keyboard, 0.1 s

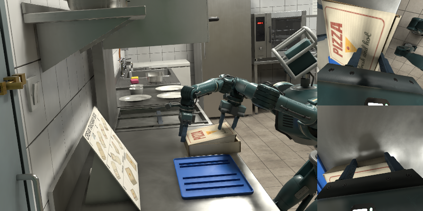R 74 528 1716, -21 98 -1, -5 0 100, 80. L 275 496 1690, -32 95 -1, 95 32 5, 49. Base. Camera 575, -1 21 98, 100 7 0

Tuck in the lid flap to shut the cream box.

R> x1 L> d2 f2 s1 l3 x1
